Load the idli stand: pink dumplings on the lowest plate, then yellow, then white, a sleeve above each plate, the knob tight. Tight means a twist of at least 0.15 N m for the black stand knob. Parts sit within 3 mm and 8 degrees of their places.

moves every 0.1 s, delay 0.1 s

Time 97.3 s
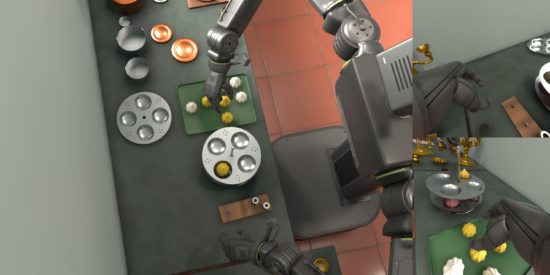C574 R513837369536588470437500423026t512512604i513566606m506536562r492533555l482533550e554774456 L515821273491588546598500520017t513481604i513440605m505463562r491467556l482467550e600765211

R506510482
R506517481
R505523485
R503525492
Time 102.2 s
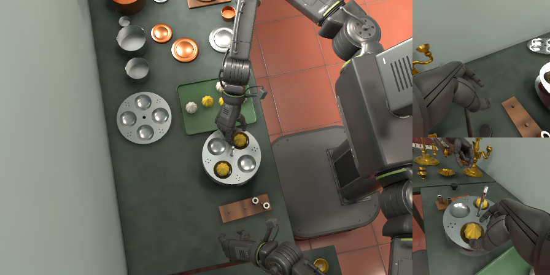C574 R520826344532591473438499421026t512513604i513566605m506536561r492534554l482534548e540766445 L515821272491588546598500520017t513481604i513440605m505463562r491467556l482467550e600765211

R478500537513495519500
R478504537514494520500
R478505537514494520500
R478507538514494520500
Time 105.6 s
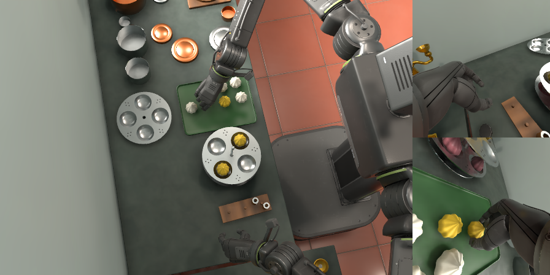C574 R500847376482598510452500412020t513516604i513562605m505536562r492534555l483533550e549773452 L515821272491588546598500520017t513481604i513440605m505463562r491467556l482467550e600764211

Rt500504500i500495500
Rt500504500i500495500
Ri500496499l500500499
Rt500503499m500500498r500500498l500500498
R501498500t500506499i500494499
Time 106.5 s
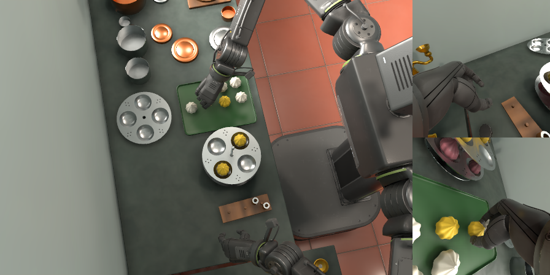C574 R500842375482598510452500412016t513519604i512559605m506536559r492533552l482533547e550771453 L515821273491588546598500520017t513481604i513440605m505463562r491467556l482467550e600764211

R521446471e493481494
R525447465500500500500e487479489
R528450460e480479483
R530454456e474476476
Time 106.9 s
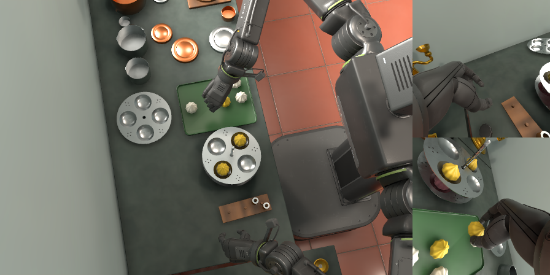C574 R507825364482598510452500412016t513519604i513558605m506537557r491534552l482534547e547765450 L515821272491588546598500520017t513481604i513440605m505463562r491467556l482467550e600765211

R531458453e469474468
R532463450e465473460
R532469447e463471451
R532476444e462473442
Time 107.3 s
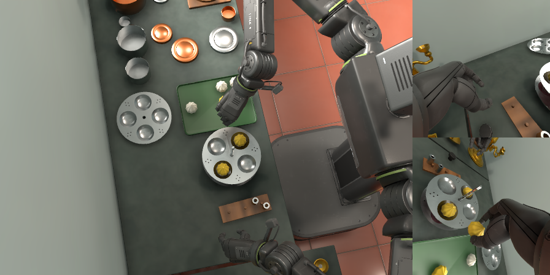C574 R517812349482598511452500413016t513519604i513558605m506537557r491534552l482534547e536756439 L515821272491588546598500520017t513481604i513440605m505463562r491467556l482467550e600765211

R530488441e462478433
R528502441e464488428
R522522448e468506433
R516538457e473520443
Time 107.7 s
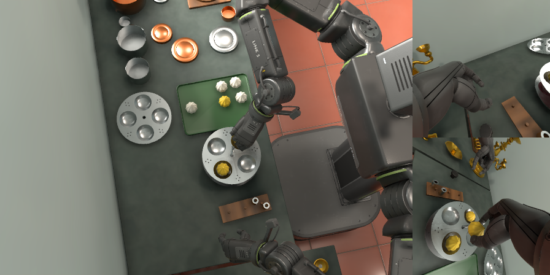C574 R525811330482598511452501413016t513519604i513558605m506537557r491534552l482534547e524751417 L515821272491588546598500520017t513481604i513440605m505463562r491467556l482467550e600765211

R510543472e481528458
R506539485e488527474
R503527495
hold
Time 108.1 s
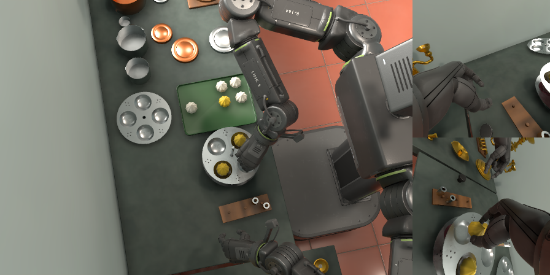C574 R528824322482598511452501413016t513519604i513558605m506537557r491534552l482534547e519759406 L515821272491588546598500520017t513481604i513440605m505463562r491467556l482467550e600765211

hold
hold
hold
hold
hold
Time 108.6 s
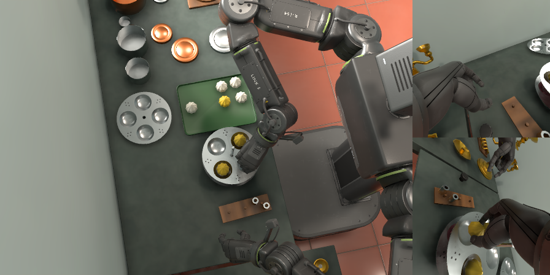C574 R528825322482598510452500412015t513519604i513558605m506537557r491534552l482534547e519760405 L515821272491588546598500520017t513481604i513440605m505463562r491467556l482467550e600765211

hold
R500499502
hold
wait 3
R501504502497500502500
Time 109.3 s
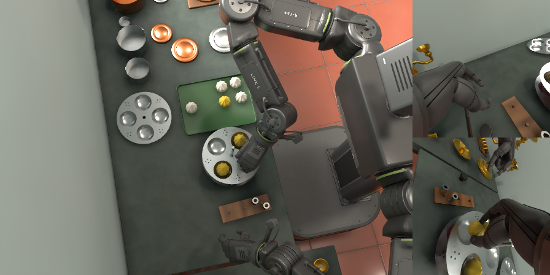C574 R527825322482598510452500412015t513519604i513558605m506537557r491534552l482534547e519760406 L515821272491588546598500520017t513481604i513440605m505463562r491467556l482467550e600765211

R501509502495500503500
R502513503
R502514502t500503500i500497500r500500499
R501510502t500501500i500499500r500500499
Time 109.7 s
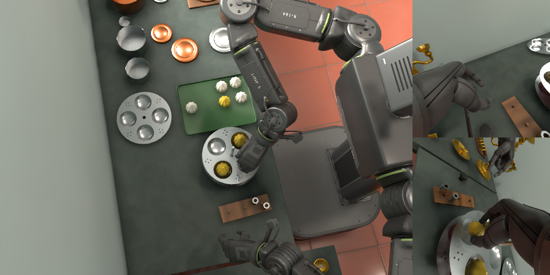C574 R528829323480598506452496413016t513519604i513558605m506537557r491534551l482534547e519764407 L515821272491588546598500520017t513481604i513440605m505463562r491467556l482467550e600765211

R501506501t500499500i500501500r500500501
R501502501t500499500i500501500r500500501
Rt500498500i500502500
Rt500498500i500502500
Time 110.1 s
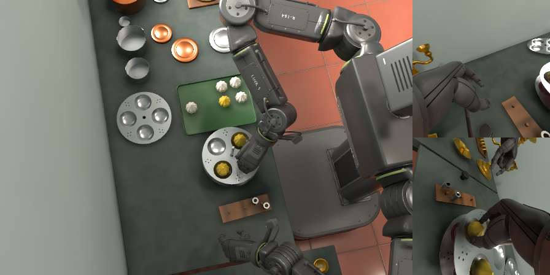C574 R528830323479598506452495413018t512518605i512560606m506537557r491534552l482534547e519765407 L515821272491588546598500520017t513481604i513440605m505463562r491467556l482467550e600765211

Rt500498500
Ri500502500m500500502r500500501l500500501
Rm500500504r500500502
Rl500500501
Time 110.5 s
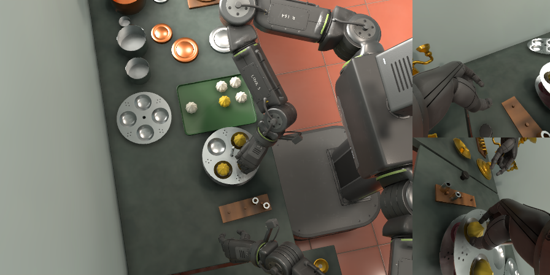C574 R528830323479598506452495413021t512516605i512562605m506537559r491534553l482534547e519765407 L515821272491588546598500520017t513481604i513440605m505463562r491467556l482467550e600765211

R501498501t500498500i500502500m500500503r500500502l500500501
R501489501t500496500i500504500l500500501
R501478504499500499500r500500502l500500501
R501464513498500496500r500500501e510473525
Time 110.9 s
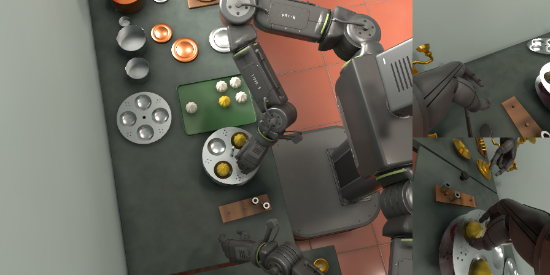C574 R528828323480598506452495413026t512513605i512566605m506537562r492534555l481534549e519764408 L515821272491588546598500520017t513481604i513440605m505463562r491467556l482467550e600765211

R501456525496500492500
R497462541495500489500
R491475554495500488500
R484491562494500487500
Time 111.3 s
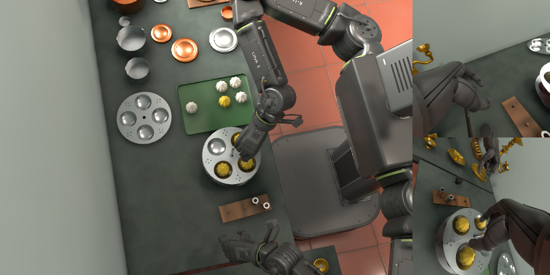C574 R527816333489599502451496413027t512512605i512566605m506537562r492534555l481534549e527757426 L515821272491588546598500520017t513481604i513440605m505463562r491467556l482467550e600765211

R480504565494500487500
R477513565494500486500e557519566
R475519563494500487500e554520553
R473523561494500487500e547520540
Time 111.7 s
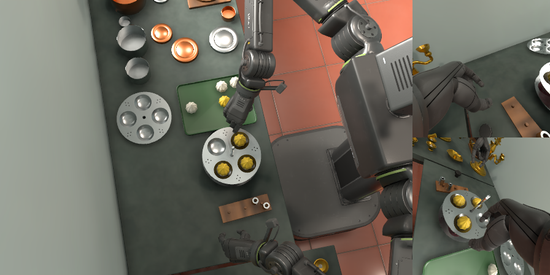C574 R520819354505600495451498413027t512512605i512566605m506537562r492534555l481534549e545762449 L515821273491588546598500520017t513481604i513440605m505463562r491467556l482467550e600765211

R472527559494499487500e538520529
R472532557495499488500e528519520
R473535553495499489500e518516512
R480535542e509512505
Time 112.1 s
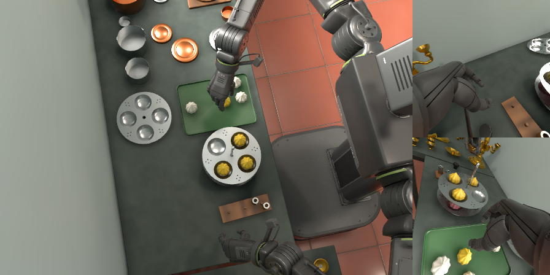C574 R512828372519598489452499413027t512512605i512566605m506537562r492534555l481534549e555769456 L515821273491588546598500520017t513481604i513440605m505463562r491467556l482467550e600765211

R486531529498500496500e502507501
R493521515
R497511507
R500504502
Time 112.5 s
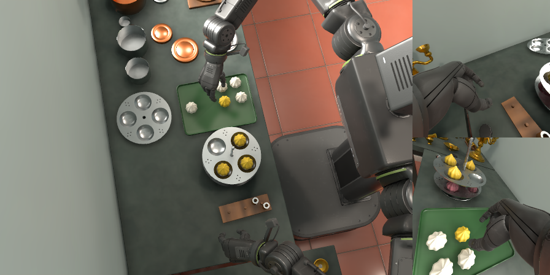C574 R508837379522597487452499413027t512512605i512566605m506537562r492534555l481534549e556771457 L515821273491588546598500520017t513481604i513440605m505463562r491467556l482467550e600765211

hold
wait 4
R502499499
R502499498
hold
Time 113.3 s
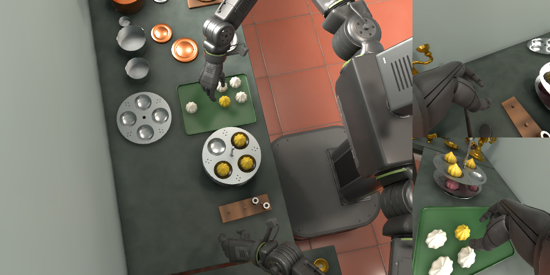C574 R508837379522597487451500413027t512512605i512566605m506537562r492534555l481534549e556771457 L515821273491588546598500520017t513481604i513440605m505463562r491467556l482467550e600765211

hold
hold
hold
R507503497
R513507494
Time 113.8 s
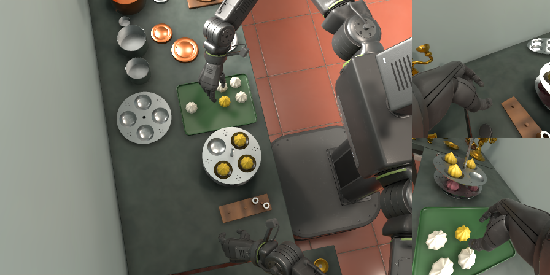C574 R508837379522597487451500413027t512512605i512566605m506537562r492534555l481534549e556771457 L515821273491588546598500520017t513481604i513440605m505463562r491467556l482467550e600765211

R515515492
R513521493
R508525496
R505524498
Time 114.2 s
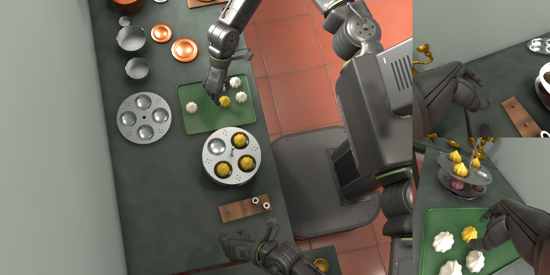C574 R512841377522597487451500413027t512512605i512566605m506537562r492534555l481534549e556772457 L515821273491588546598500520017t513481604i513440605m505463562r491467556l482467550e600765211

R503517500
R502509500500500500500
R501503500
Rt500504500i500497500l501499501
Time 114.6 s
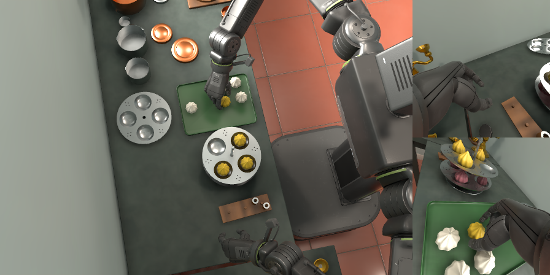C574 R513847376523597487452500413027t512512605i512566605m506537562r492534555l481534549e554773456 L515821273491588546598500520017t513481604i513440605m505463562r491467556l482467550e600765211

Rt500506500i500495500
Ri500494500
Rt500505500i500494500
Rt500505500i500494500
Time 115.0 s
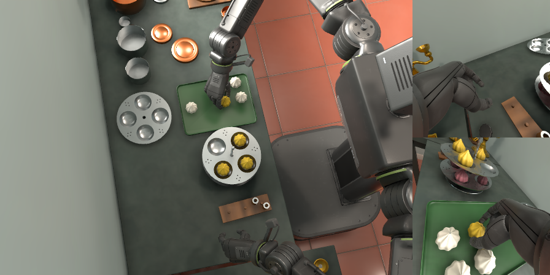C574 R513847376523597487452500413019t512517605i512561606m506537562r492534555l482533550e554773455 L515821273491588546598500520017t513481604i513440605m505463562r491467556l482467550e600765211

Rt500501500i500498500
Rt501504499i501495499m500500499r500500499l500500499
Rm500500497r500500497l500500498
R501498500t501507499i501493499
R500489498t500507499m500500497l500500498
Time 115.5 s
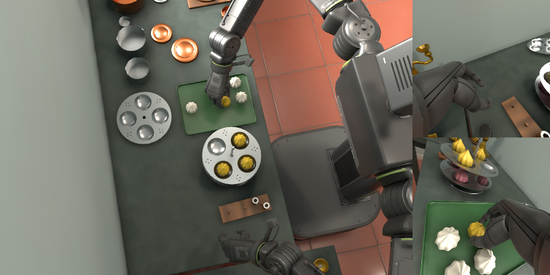C574 R513847376523597487452500413017t513518605i513559606m506537560r492534554l482533548e554773455 L515821273491588546598500520017t513481604i513440605m505463562r491467556l482467550e600765211

R499478493r500501498l500501498
R497466482t500506499
R495457469e483485488
R492455457e472481480
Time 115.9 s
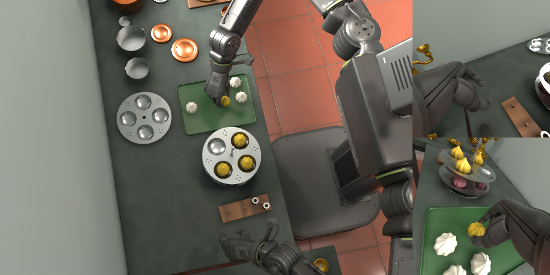C574 R512842374522597487451500413016t513519605i513558606m506537558r492535552l482534546e554772455 L515821273491588546598500520017t513481604i513440605m505463562r491467556l482467550e600765211

R491457450e466478474
R491462444e462478468
R491466441e460477461
R492474438
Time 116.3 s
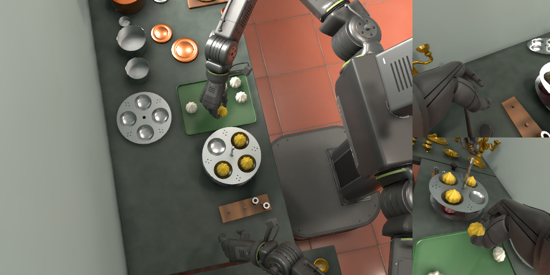C574 R508827357523597488452500413015t513520605i513558606m506537558r492535551l482534546e541764445 L515821272491588546598500520017t513481604i513440605m505463562r491467556l482467550e600765211

R493483438
R495497450
R498509465
R500512481
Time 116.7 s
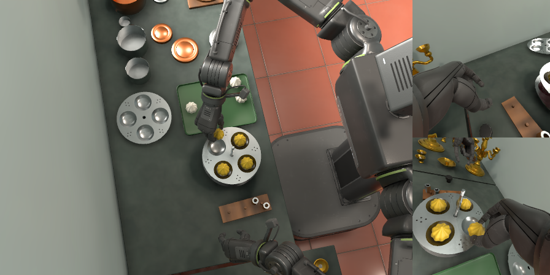C574 R506823339523597488452501412015t513520605i513558606m506537558r492535551l482534546e530760432 L515821272491588546598500520017t513481604i513440605m505463562r491467556l482467550e600765211

hold
hold
hold
hold
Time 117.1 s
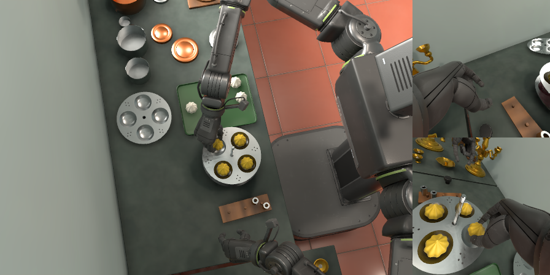C574 R506825336523597487452500413015t513520605i513558606m506537558r492535551l482534546e528761430 L515821272491588546598500520017t513481604i513440605m505463562r491467556l482467550e600765211

hold
hold
hold
R501500502
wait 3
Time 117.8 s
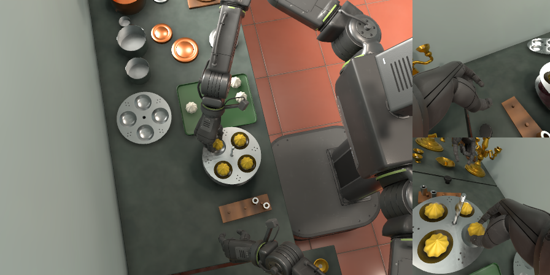C574 R506825336523597487452500413015t513520605i513558606m506537558r492535551l482534546e529761430 L515821272491588546598500520017t513481604i513440605m505463562r491467556l482467550e600765211

hold
R500504500499500501500 L512504499500501500500
R500508500498500501500 L525511497501502500500
R501512500498500501500 L543519494503503501500
R502512500t500504499i500496499e498504498 L557525492504505501500
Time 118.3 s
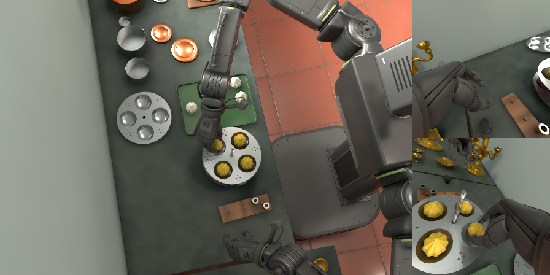C574 R505827336522597486452499413015t513520605i513558606m506537558r492535551l482534546e529761430 L519823272491588547598500519017t513481604i513440605m505463562r491467556l482467550e603766210

R502509500t500501500i500499500 L565528491506506501500
Rt500499500i500501500 L567529491506506501500
Rt500499500i500501500 L559526493505505500500e564513510
Rt500498500i500502500 L548521494503503500500
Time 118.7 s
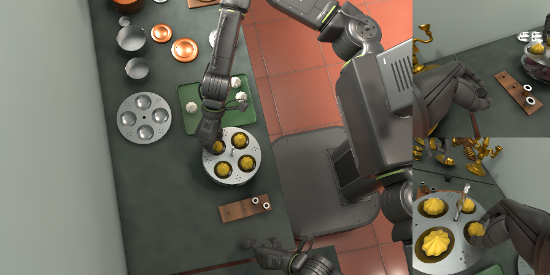C574 R506830335522597485452498413017t512519605i513559606m506537558r492535551l482534546e528763429 L542833268493585553599501512017t513481604i513440605m505463562r491467556l482467550e630775211

Rt500497500i500503500 L531513497
hold
R500500501t500499500i500502500m500500501r500500501l500500501
Rm500500503r500500502l500499502
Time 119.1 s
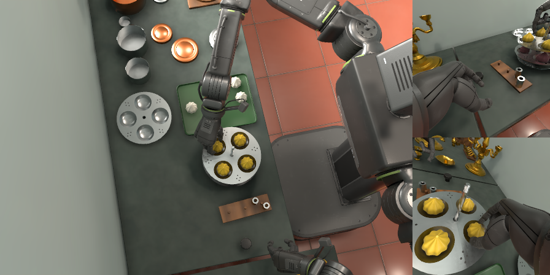C574 R506830336522597486452498413021t512516605i513562606m506537558r492535551l482534546e528763429 L549836268494584554599500511017t513481604i513440605m505463562r491467556l482467550e638775213

Rm500500504l501499502
R501497501r500500502l501499502
R500488504500503500500
R498478509500506500500t500498500i500502500r500500501l500500502
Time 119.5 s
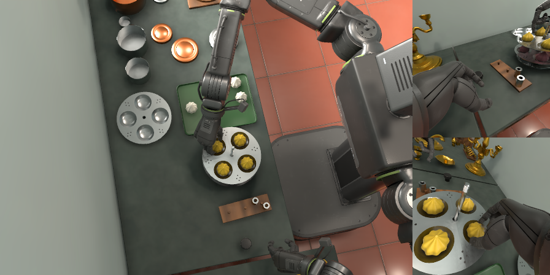C574 R505829336522597485451498413021t512516605i513562606m506537562r492534554l482533549e528762430 L549836268494584554599500511017t513481604i513440605m505463562r491467556l482467550e638775213

R493471521500513500500t500493500i500507500r500500501
R489470534501519499500t500487500i500512500
R485473544501523499500t500484500i500516500r500499501e528488533
R483477548501524499500t500483500i500516499
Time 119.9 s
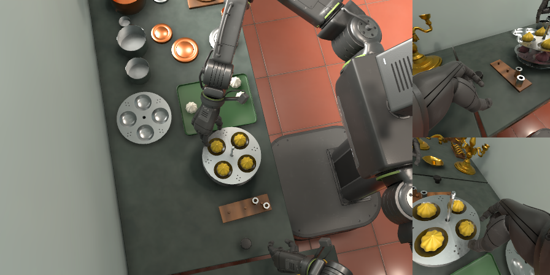C574 R502820344519597482436499423039t512504605i513575606m506537562r492534555l482533550e535758438 L549836268494584554599500511017t513481604i513440605m505463562r491467556l482467550e638775213

R482483545501520499500i500511499
R482489539501515499500
R487494526
hold
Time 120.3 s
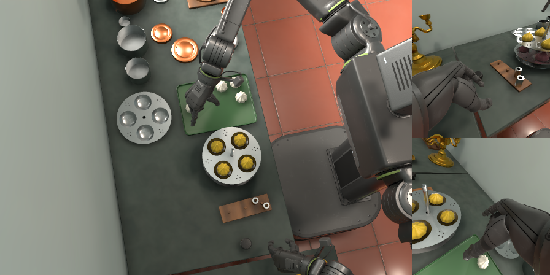C574 R496816357517596480423500436055t512493604i513585605m506537562r492534556l482533550e542758446 L549836268494584554599500511017t513481604i513440605m505463562r491467556l482467550e638775213

hold
hold
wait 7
R501499500
R501499498 B500498500
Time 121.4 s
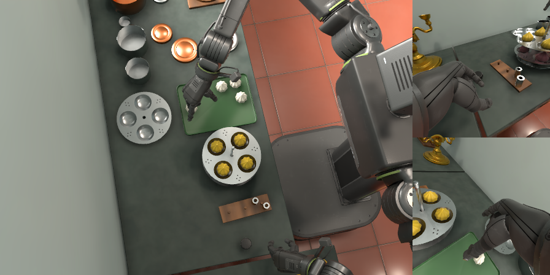C574 R496816358517597480422500437055t512493604i513585605m506537562r492534556l482533550e543758446 L549836268494584554599500511017t513481604i513440605m505463562r491467556l482467550e638775213

R501499496 B500495500
R501500494 B499493500
R502500492 B499492500
R503499488 B499490500
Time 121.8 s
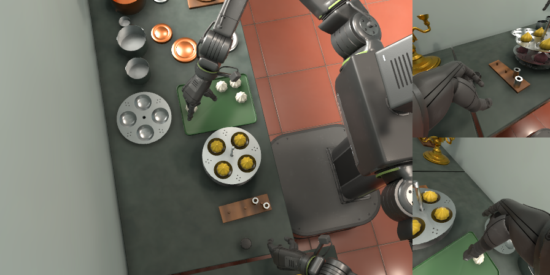C574 R495816359517597480422500437055t512493604i513585605m506537562r492534556l482533550e541758447 L549836270494584554599500511017t513481604i513440605m505463562r491467556l482467550e637775216

R503499485 B499488500
R503500483 B499486500
R503500483e489493486 B499485500
R503500482 B499485500
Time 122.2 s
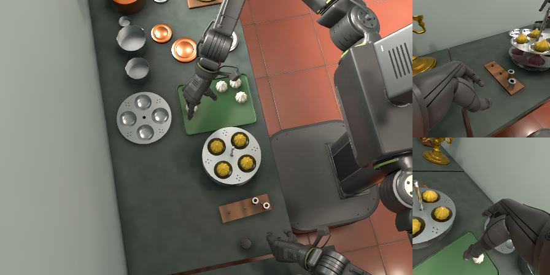C574 R495816359517597480422500437055t512493604i513585605m506537562r492534556l482533550e537757450 L548836276494584554599500511017t513481604i513440605m505463562r491467556l482467550e637775221

R503499481 B499485500
R503499480 B498484500
R503499479 B498484500
R504499481 B499485500
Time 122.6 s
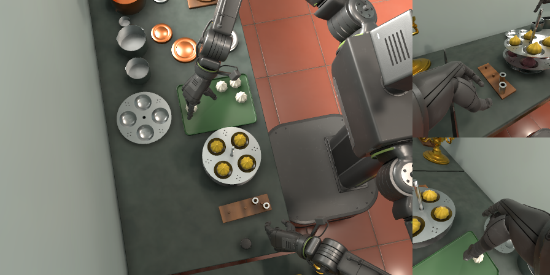C574 R495816360517597480422500437055t512493604i513585605m506537562r492534556l482533550e533755451 L547836283494584554599500511017t513481604i513440605m505463562r491467556l482467550e636776228

R504500482 B499487500
R503500483 B499488500
R503500484 B499489500
R503499487 B499490500
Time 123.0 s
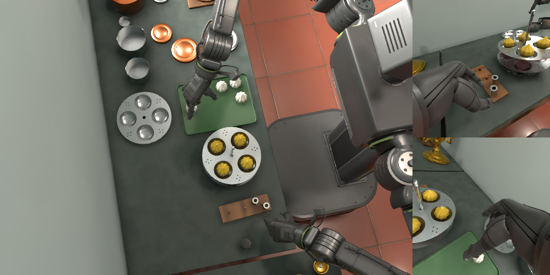C574 R495816359517597480423500437055t512493604i513585605m506537562r492534556l482533550e529754452 L547836288494584554599500511017t513481604i513440605m505463562r491467556l482467550e636776234

R502499490 B499492500
R502499493 B500495500
R501499495 B500497500
L501500499
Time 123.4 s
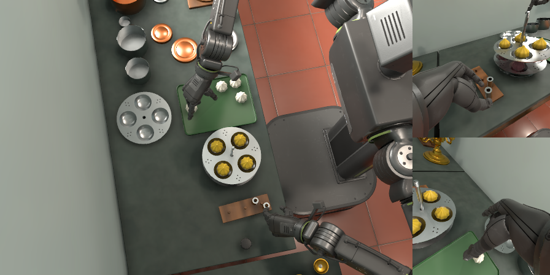C574 R496816359517597480422500437055t512493604i513585605m506537562r492534556l482533550e528754453 L547836291494584554599500511017t513481604i513440605m505463562r491467556l482467550e635776236

hold
hold
hold
hold
L496502504
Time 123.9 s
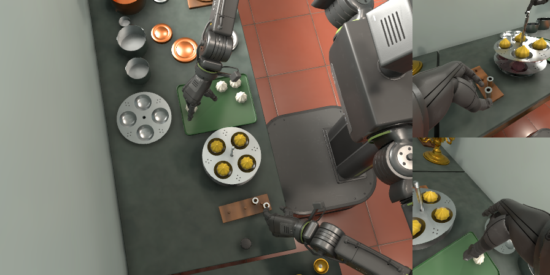C574 R495816359517597480422500437055t512493604i513585605m506537562r492534556l482533550e527754452 L547836291494584554599500511017t513481604i513440605m505463562r491467556l482467550e635775236

L491505507
L488511509
L488517509
L492520507
